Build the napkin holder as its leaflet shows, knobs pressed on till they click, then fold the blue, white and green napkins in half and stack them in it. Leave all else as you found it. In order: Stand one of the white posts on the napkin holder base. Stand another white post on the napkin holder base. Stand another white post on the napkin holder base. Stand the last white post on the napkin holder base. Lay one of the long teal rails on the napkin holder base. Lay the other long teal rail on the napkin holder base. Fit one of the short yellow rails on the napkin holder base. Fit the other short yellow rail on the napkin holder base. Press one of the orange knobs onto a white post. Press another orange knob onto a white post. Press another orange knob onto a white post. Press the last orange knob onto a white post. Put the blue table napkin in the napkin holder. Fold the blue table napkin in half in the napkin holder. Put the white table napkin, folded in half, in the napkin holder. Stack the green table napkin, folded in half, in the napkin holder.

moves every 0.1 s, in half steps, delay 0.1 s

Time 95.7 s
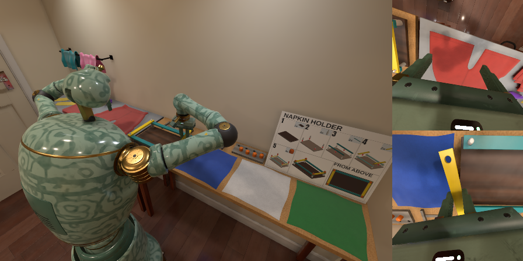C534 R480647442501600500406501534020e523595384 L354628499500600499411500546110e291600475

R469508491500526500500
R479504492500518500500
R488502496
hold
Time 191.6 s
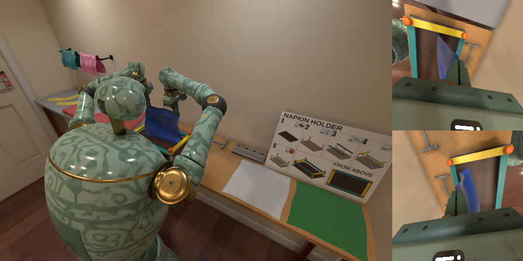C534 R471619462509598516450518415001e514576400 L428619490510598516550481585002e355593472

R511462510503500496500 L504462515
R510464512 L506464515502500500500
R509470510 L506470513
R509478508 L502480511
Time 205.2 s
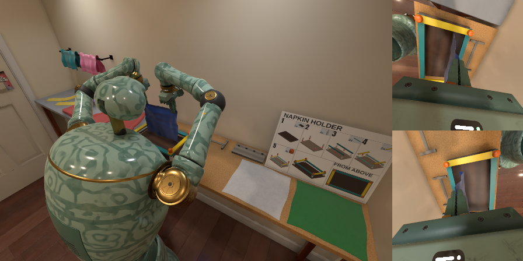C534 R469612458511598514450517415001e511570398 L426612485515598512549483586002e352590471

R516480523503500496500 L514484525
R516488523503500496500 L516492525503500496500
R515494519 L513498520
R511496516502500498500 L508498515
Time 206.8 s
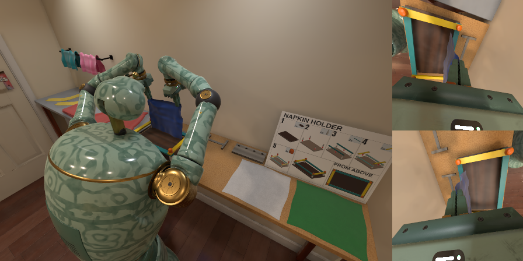C534 R474608465513598516451520415001e508570399 L431609493519597513548480585002e357590472

hold
hold
hold
hold
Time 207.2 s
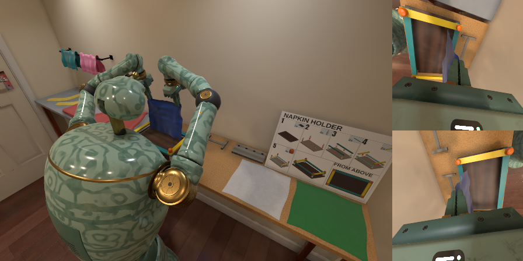C534 R474608465513598516451520415001e508570399 L431609493519597513548480585002e357590472

hold
hold
hold
hold
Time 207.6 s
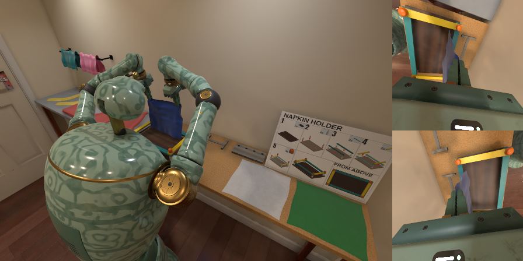C534 R474608465513598516451520415001e508570399 L431609493519597513548480585002e357590472

hold
hold
hold
hold
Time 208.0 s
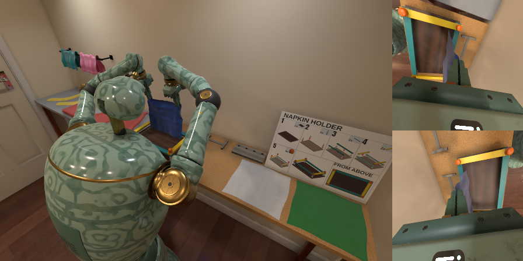C534 R474608465513598516451520415001e508570399 L431609493519597513548480585002e357590472

hold
hold
R504504499 L502504500
R506508499 L506508501
R510510500 L510510502e509512506
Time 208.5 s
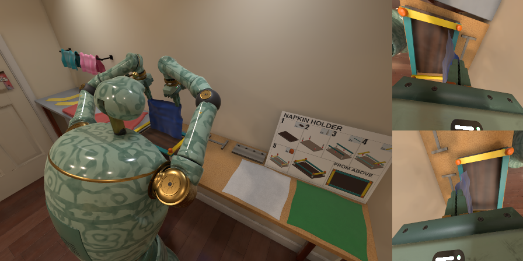C534 R474608465513598516451521415001e508570399 L431609493519597513548480585002e358590473

R514512498 L512510502
R512512498 L512512504
R508510499 L510512502
R504510499 L504512501
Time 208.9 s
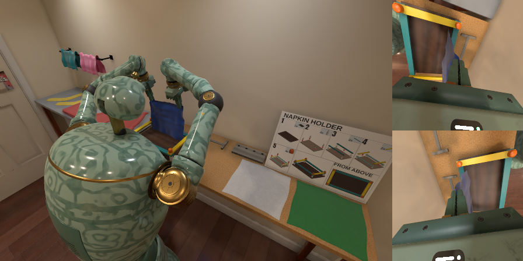C534 R476611465513598516451520415001e510572399 L434612494518597513548480585002e360592474

R503510496 L500512498
R501508496 L498508498
R499506496 L498506498
R495506491 L491506490
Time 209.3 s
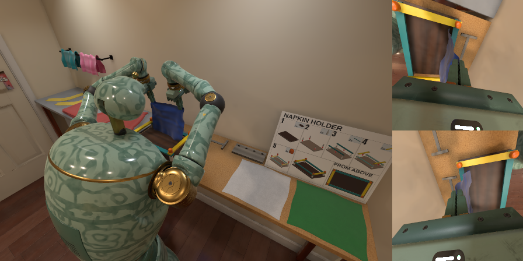C534 R477613465513598516451520415001e512573399 L434615494518597513548480585002e360594474

R491506482498500500500 L487508480
R489506478 L484508475500498502500
R489508478 L484508477
R489510480498500502500 L487510480498500502500
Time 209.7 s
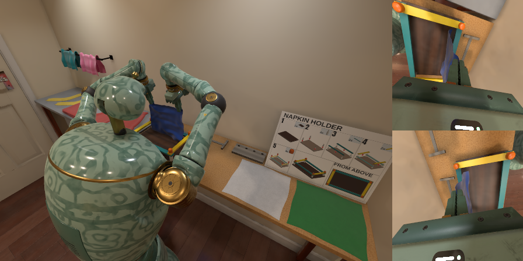C534 R475614463513598515451520415001e513573399 L433616491518597513548479585002e357595473

R489510482 L487510482
R491510482 L487512482498500502500
R491512482498502502500 L489512482497500504500
R491514482496500501500 L489514482
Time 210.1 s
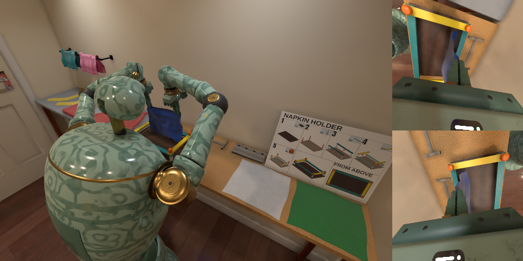C534 R473617459512598515451519415001e514573398 L430619486518598512548481586002e354595473

R491514482496500501500 L489516482498500502500
R489514482 L489516482498500502500
R491516482498500502500 L489516482497502504500
R491518480496500501500 L489518482
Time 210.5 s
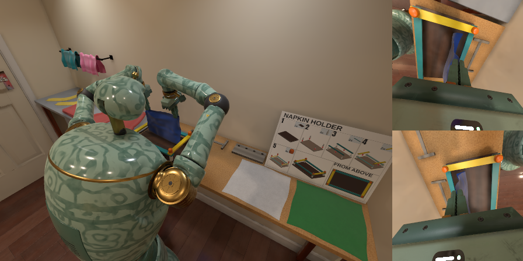C534 R471620455511599513450517415001e516573398 L428622483516598510548483586002e352597472

R489518480496500501500 L489520482498500502500
R489518482496500501500 L487518484496500501500
R490516484 L489516484495500503500
R496510489 L494510489
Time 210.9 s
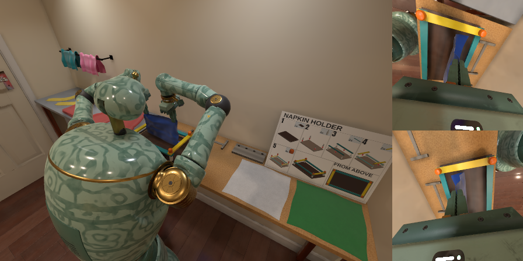C534 R468624451510599510450514414001e517575398 L426626479515599508549486586002e349599471

hold
hold
hold
hold
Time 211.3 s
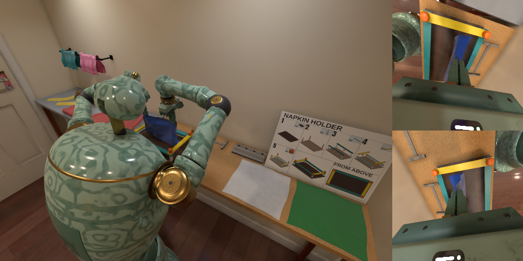C534 R468626450510599510450513414001e517575398 L425628478514599506549487586002e349599471

hold
hold
hold
hold
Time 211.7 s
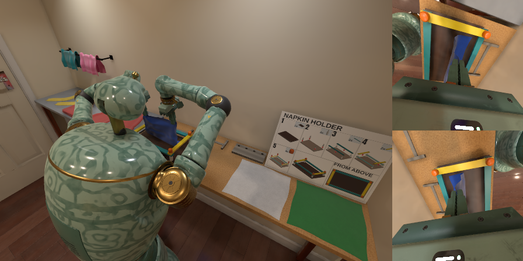C534 R468626450510599509450513414001e517575398 L425628478514599506549487586002e349599471

R495504493498500500500 L496504497
R492510488498500502500 L491510492500500502500
R489516484498500502500 L488516486498500502500
R489520480496500501500e506512503 L489520480496500501500
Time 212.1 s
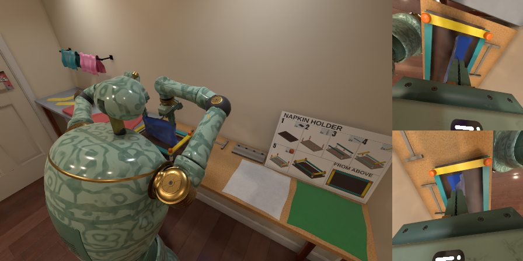C534 R466628449509599508450512414001e517575398 L424629477514599506549488586002e348599471

R488522478496500501500e507518505 L488522478495500503500
R488524478496500501500e508514503 L486524477
R488524478496500501500e504508503 L486524477497500504500
R486522477496500501500 L486524477495500503500
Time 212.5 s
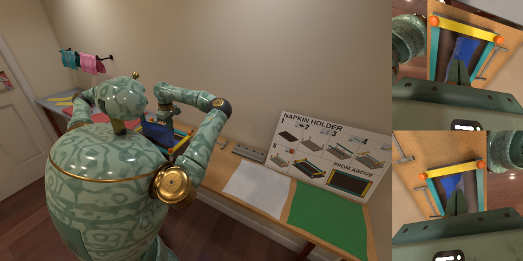C534 R464633444507600506450509414001e518578399 L421635472512599504550491586002e345602470

R488524478495500503500 L485524479495500503500
R488524478495500503500 L487524480496500501500
R489520480 L489520480496500501500
R491516482498500502500 L489516482497502504500
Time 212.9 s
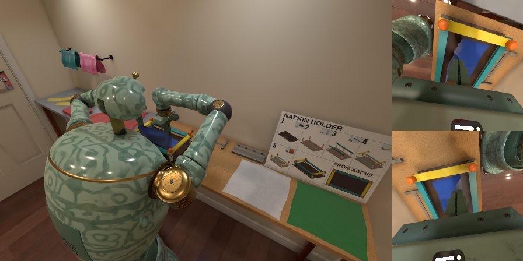C534 R461638439505600503450505414001e519581399 L418640467511599500550495587002e342604468

R492514485 L490514486
R494512487498500502500 L494512489498500502500
L495506493
R500500498498500500500
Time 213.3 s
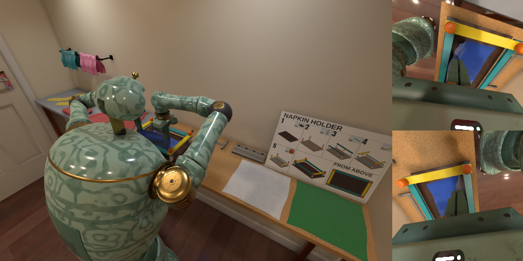C534 R459641437504600502450504414001e519582400 L417643465509600498550497586002e341605468

hold
hold
R500504500 L500504500
R501510504 L500510502
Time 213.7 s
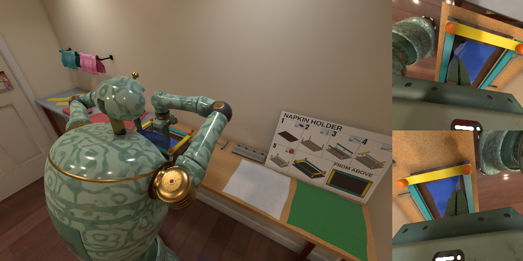C534 R459641437504600501450503414001e519582400 L417643465509600498550497586002e340605468

R505514509 L499516504
R506516511 L501518506
R508516513500500502500 L505514509500498502500
R509514518497500504500 L506512515499498504500
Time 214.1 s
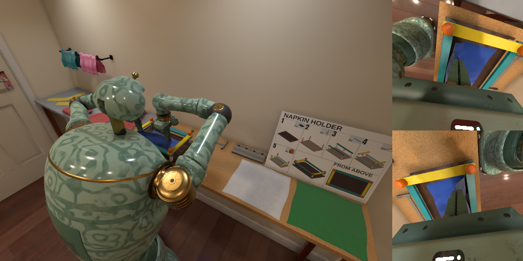C534 R460645439504600501450503414001e519585401 L417647466509600498550497586002e340607468

R509512520 L509510520499498504500
R509512520498500502500 L509510520497498504500
R509512518499500504500 L507510519
R510514516 L509512518500498502500
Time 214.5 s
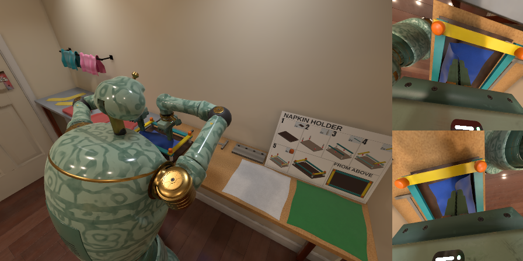C534 R462648444502600499450500414001e520589402 L419650470506600496549500587002e343608469

R509514518500500502500 L509512518499498504500
R507514517498500502500 L507512517499498504500
R508514515498500502500 L507512517501498504500
R510514516 L506512515501498504500
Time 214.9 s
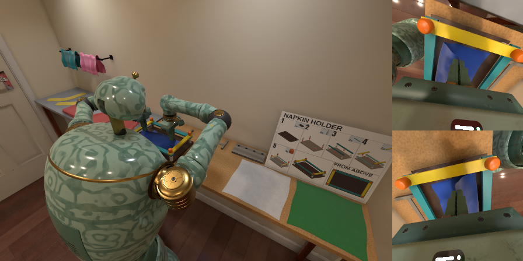C534 R464652448500600497450498414001e520593403 L421653474504600495548502588002e346609471

R510516516500500502500 L508512515499498504500
R508516515 L507514517500498502500
R508516515498500502500 L508514515500498502500
R508516515 L508512515499498504500
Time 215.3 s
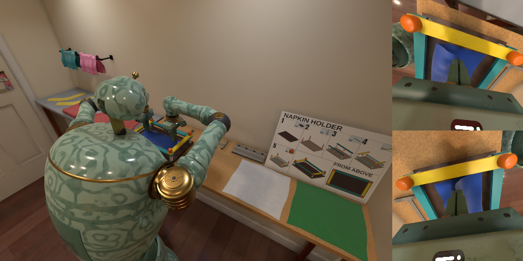C534 R466655451498600497450497414001e520597404 L422656478501600495547504588002e349611472

R510516514498502502500 L508512515499498504500
R510516514 L508514515499498504500
R508516515498500502500 L506516515
R508516513 L506514513500498502500
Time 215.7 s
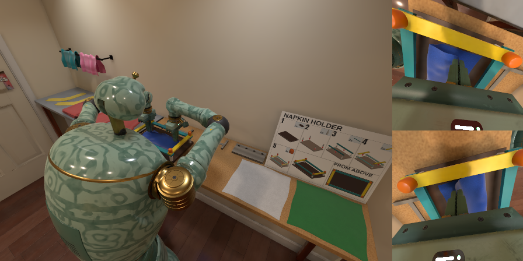C534 R468659454497600495449494414001e519600405 L424659481499600494545506589002e353612474

R506514511 L506510511500498502500
R505510507500500500500 L505508509
R502504502 L501504504502500502500
R500500500
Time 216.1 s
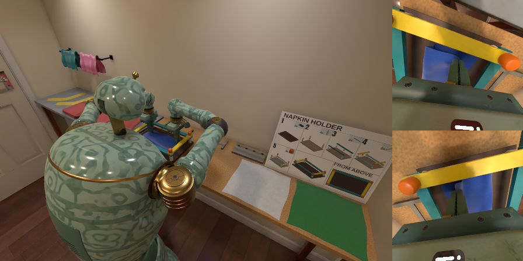C534 R469662457496600494449493414001e518603406 L426662484497600494544507589002e355614474

hold
L498498498
hold
R500500500 L500500502
R502502502 L501502504
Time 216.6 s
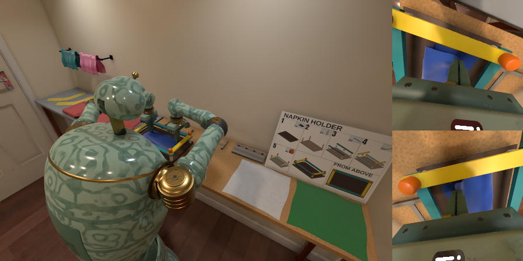C534 R469662457496600494449493414001e518603406 L426662484497600494544507589002e355613474

R503506507502500498500 L503506507502500498500
R503508507 L505508509
R503508507502500498500 L502508511504500499500
R503510507505500497500 L503508509504500499500
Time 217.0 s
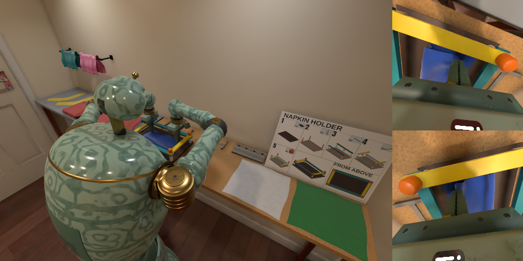C534 R470664459497600495449494414001e518604406 L427664486498600495544505590002e356614474

R503510505505500497500 L505510509504500499500
R504508503505500497500 L505510507505500497500
R504508503505500497500 L503508505505500497500
R502506502 L501506504504500499500
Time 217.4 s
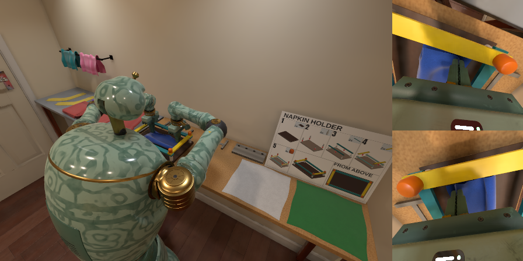C534 R470666460499600499449498414001e518606406 L428666488500600498544502590002e356616474

hold
hold
hold
hold
R500498498502500500510 L498498500500500500515
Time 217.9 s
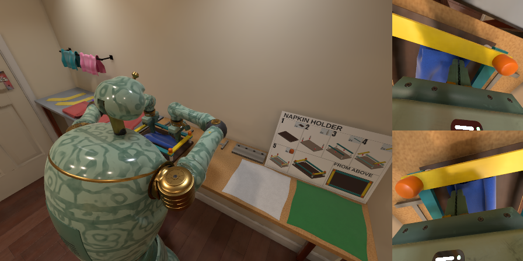C534 R470667461500600499449499414001e518606406 L428667488500600500544500590002e356617474

L498498500500500500510
L500498498
hold
R500498500500500500516 L500498498500500500516
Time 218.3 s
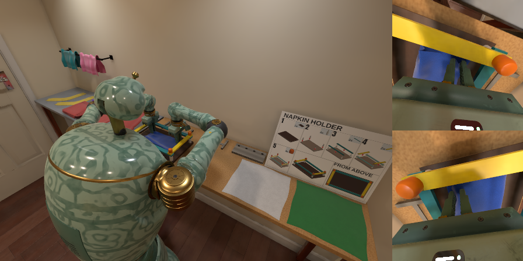C534 R470667460499600500449500414011e518606406 L428667488500600500544500590012e356617474

hold
hold
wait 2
R498496498 L500496500
R498494498 L500492500
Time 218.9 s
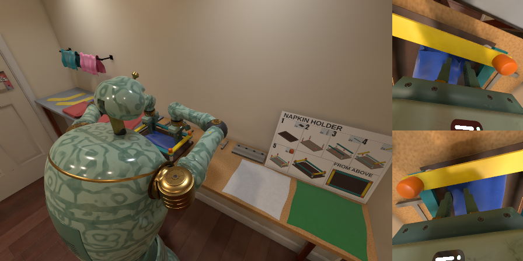C534 R471667461499600500449500414027e518606406 L428667488500600500544500590028e356617474

R500490498 L498488498
R500484498 L498486498
R500478500 L500478498
R500474500 L500472500
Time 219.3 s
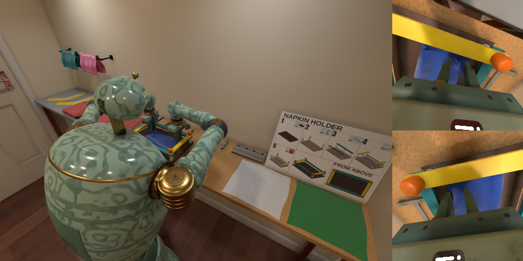C534 R470665460499600500449500414027e518605406 L428664488500600500544500590028e356616474

R500468498 L500468498
R500462498 L498464498
R498456498 L498460498
R498456500 L498456500
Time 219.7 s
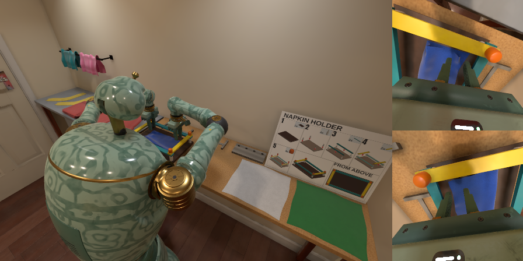C534 R471658460499600500449500414027e518601406 L428658488500600500544500590028e356612475

R500460500 L500460498
R500466498 L500466498
R498480498 L500480498
hold
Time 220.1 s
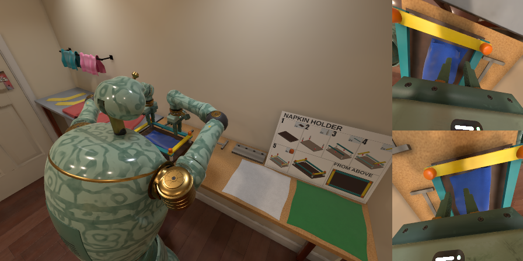C534 R471650461499600500449500414027e517595405 L428650488500600500544500590028e357607475

R500498500 L500498500
hold
hold
hold
